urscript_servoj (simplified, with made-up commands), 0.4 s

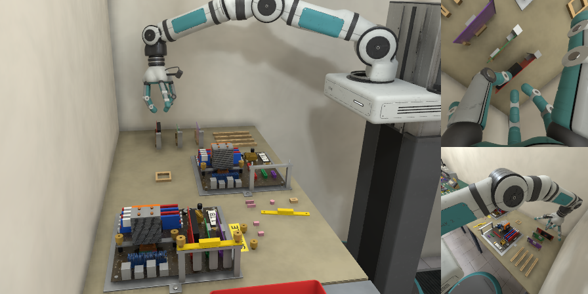R joints 23 66 45 12 75 -22, 729 -233 934, -1 23 -97, 100 -9 -3, 27, tips 0 -21 147, 113 -36 129, 13 17 147, -12 17 146, -112 -36 129. Torso joints 713. Base. Camera 761 1122 1332, -17 -91 -38, -98 18 1
servoj([0.4093, 1.1473, 0.7904, 0.2178, 1.3117, -0.3809])
rq_move(212)
set_thumb([0.000, -0.021, 0.147])
set_index([0.113, -0.036, 0.129])
set_middle([0.013, 0.017, 0.147])
set_ring([-0.012, 0.017, 0.146])
set_little([-0.112, -0.036, 0.129])
set_torso([0.713])
set_base([0.000, 0.000, 0.0000])

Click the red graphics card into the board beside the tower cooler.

servoj([0.4256, 1.2616, 0.6769, 0.2379, 1.3070, -0.4956])
set_middle([0.012, 0.017, 0.146])
set_ring([-0.012, 0.017, 0.147])
set_little([-0.113, -0.036, 0.129])
set_base([0.000, 0.000, -0.0001])
